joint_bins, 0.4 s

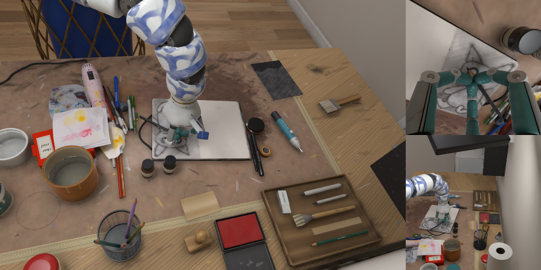R joints -83 5 24 14 46 -27 159, 522 212 36, 2 2 -100, -19 -98 -2, 4, tips 0 -11 131, 11 6 131, -7 2 131. Torso joints 822. Camera 925 65 662, -51 28 -81, 25 95 16

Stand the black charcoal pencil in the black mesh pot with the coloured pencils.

160 121 135 142 155 130 90 0 128 128 128 128 128 128 128 128 128 128
